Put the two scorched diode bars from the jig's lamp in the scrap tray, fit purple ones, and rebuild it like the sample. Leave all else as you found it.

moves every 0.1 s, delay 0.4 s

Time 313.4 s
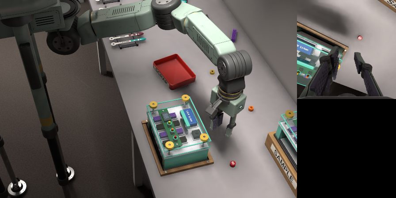C547 R551745455501600500565499424034e515699534

R453501528501519501500
R454501528501519502500
R454501528501519502500
R457501527500519501500
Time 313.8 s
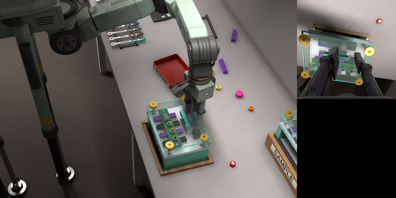C547 R532743467501600499540499409034e513697553

R464504522500520501500
R474509516501520502500
R485517509501519502500
R494522503500519501500
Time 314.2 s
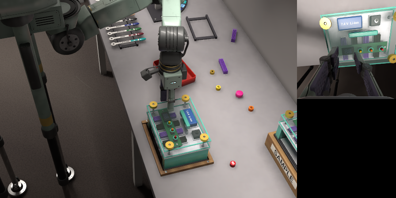C547 R512743479501600500513500401034e510697567

R499519501500516501500
R500513500500512501500
R500506500500507500500
hold
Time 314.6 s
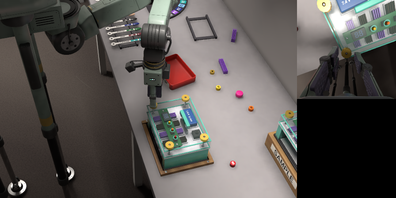C547 R503748485500600500484500401034e509702574

hold
hold
hold
hold
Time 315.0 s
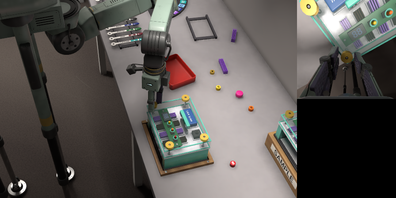C547 R503753485500600500469500405034e510707574

hold
R500500499500517500500e498492501
R500500499500533500500
R500500500500539500500e501503499
R500500500500539500500e498495501
R500500500500539500500e498494501
R500500500500538500500
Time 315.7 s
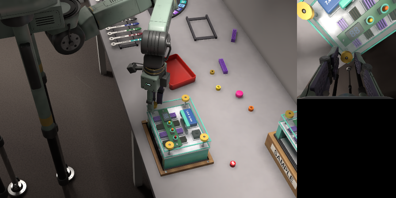C547 R503753485500600500454500411034e509706574

R500500500500524500500
R500500500500509500500
hold
R500500500500500500483
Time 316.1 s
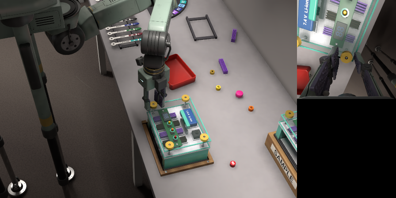C547 R503753485500600500413500451034e509705574

hold
hold
hold
hold
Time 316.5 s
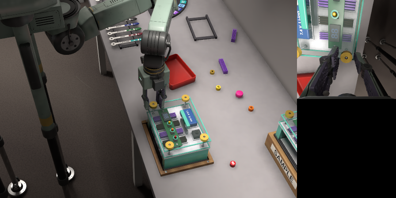C547 R503753485500600500407500464034e510707574

hold
hold
R501500500500500500490
R501500500500496500500
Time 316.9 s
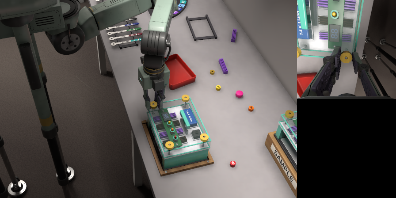C547 R502753485500600500407500464024e510707574

R501500500500478500500
R501500500500457500500
R501500500500447500500
R501500500500446500500
